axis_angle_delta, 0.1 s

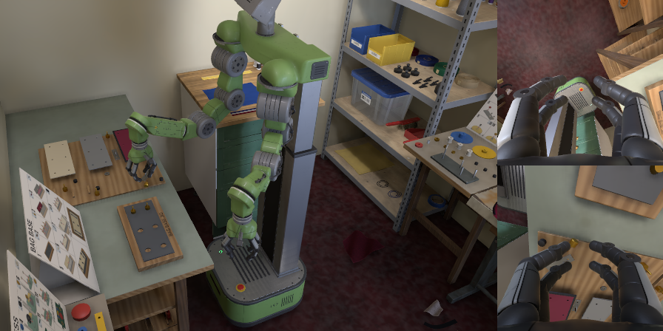R 505 -100 903, 2 -7 -100, 96 27 0, 27, tips 18 -22 147, 18 22 147, -18 22 147, -18 -22 147. L 326 472 944, 0 0 -100, 85 -52 0, 40, tips 18 28 147, 18 -28 146, -18 -28 146, -18 28 146. Base. Camera 763 1345 2031, -37 -71 -60, -90 43 4

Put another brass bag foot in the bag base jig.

right position: -0.7 -0.6 -0.3; rotation: 0.03 0.05 -1.00 9.0; gripper: 2.7; thumb: 0.0 0.0 0.0; index: 0.0 0.0 0.0; middle: 0.0 0.0 0.0; ring: 0.0 0.0 0.0
left position: 0.0 0.0 0.0; gripper: 4.0; index: 0.0 0.0 0.0; middle: 0.0 0.0 0.0; ring: 0.0 0.0 0.0
base: 0.0 0.0 0.0
